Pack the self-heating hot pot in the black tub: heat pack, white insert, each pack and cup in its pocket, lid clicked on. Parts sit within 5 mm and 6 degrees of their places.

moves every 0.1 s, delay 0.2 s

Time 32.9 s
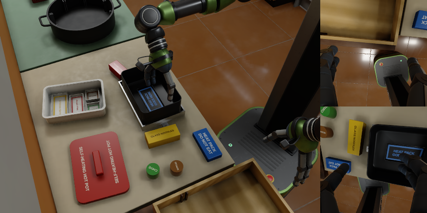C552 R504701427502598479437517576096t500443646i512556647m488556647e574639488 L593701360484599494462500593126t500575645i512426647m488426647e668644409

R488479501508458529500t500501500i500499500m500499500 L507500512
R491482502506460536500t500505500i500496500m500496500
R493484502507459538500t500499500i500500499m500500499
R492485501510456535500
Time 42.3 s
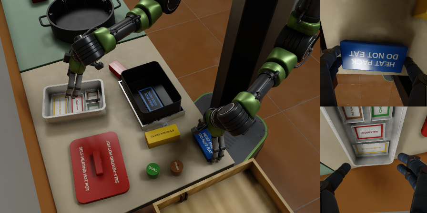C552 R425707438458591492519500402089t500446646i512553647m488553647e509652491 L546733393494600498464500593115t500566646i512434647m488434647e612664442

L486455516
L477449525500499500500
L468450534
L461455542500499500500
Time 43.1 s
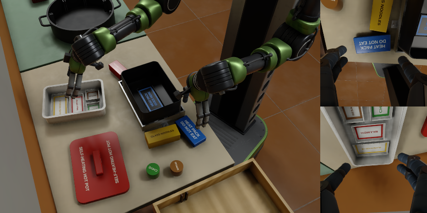C552 R425706438458591492519500402089t500446646i512553647m488553647e509652491 L528706412494600496462501593096t500556648i512443649m488443649e610664444

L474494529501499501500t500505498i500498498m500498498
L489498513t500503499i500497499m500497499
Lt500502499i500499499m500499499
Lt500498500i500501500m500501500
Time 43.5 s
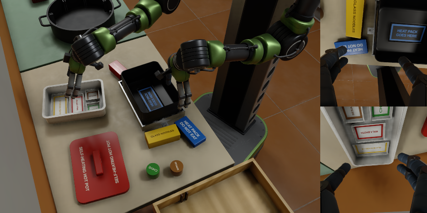C552 R425707438459591492519500402089t500446646i512553647m488553647e509652491 L517703424494600497461501592099t500558646i512442647m488442647e605663444

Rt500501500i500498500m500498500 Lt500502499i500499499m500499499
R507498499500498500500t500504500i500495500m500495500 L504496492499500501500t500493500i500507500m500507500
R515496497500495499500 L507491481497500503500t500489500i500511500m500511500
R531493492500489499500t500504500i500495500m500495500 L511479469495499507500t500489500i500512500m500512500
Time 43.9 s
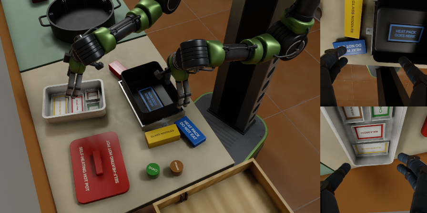C552 R425706438458591492519500402088t500447646i512552647m488552647e509652491 L517703424494600497461500592099t500558646i512442647m488442647e605663444

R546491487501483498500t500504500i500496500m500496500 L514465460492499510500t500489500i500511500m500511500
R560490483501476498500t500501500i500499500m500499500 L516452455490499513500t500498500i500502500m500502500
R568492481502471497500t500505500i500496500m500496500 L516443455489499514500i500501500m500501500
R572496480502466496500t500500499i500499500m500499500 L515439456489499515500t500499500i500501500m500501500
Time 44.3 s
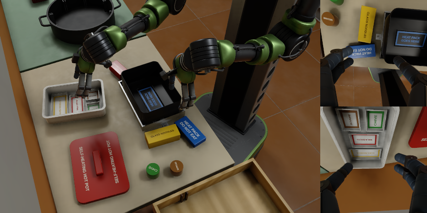C552 R438704434462592486536500407078t500452646i512546647m488546647e517657495 L520692411483598490460503592073t500545646i512455647m488455647e607664443

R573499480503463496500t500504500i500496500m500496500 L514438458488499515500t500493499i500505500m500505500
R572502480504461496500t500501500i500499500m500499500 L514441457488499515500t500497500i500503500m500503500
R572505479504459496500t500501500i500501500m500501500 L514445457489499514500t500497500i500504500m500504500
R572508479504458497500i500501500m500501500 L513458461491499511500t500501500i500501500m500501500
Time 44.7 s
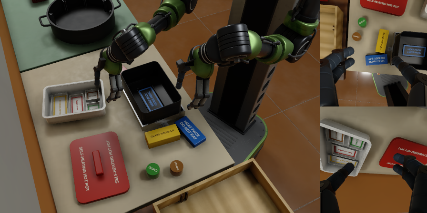C552 R460703427473593476566501425073t500454645i512544647m488544647e526661502 L524674397468592479459506591069t500543646i512457647m488457647e608664441

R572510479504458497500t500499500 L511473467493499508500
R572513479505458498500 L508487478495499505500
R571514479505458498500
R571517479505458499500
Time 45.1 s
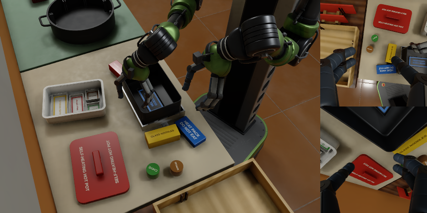C552 R484706418489595472594501465074t500454645i512545647m488545647e533663509 L527661384456585470457509590067t500543646i512458647m488458647e606663436

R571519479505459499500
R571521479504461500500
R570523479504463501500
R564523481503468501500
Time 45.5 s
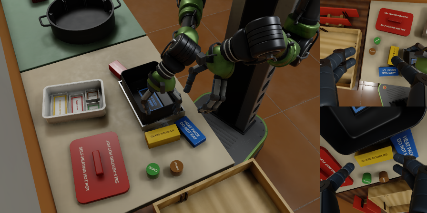C552 R512713409504597478598500519074t500454646i512545647m488545647e538664511 L528660382455584468456510589067t500543646i512458647m488458647e607663436

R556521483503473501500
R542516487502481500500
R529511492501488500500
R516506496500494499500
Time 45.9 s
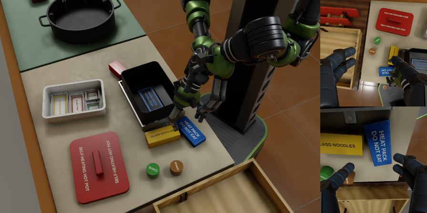C552 R530720403508598484587501549074t500454646i512545647m488545647e539663508 L528660382455584468456510589067t500543646i512458647m488458647e607663436

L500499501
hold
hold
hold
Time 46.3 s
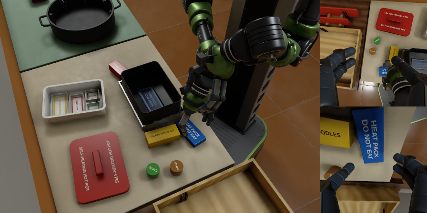C552 R535722401510598485583500555074t500454646i512545647m488545647e540663506 L528660382455584468456510589067t500543646i512458647m488458647e607663436

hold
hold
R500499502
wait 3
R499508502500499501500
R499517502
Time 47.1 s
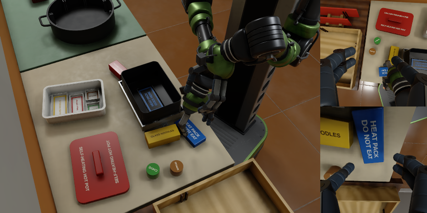C552 R535722402510598485583500555074t500454646i512545647m488545647e540663506 L528660382455584468456510589067t500543646i512458647m488458647e607663436

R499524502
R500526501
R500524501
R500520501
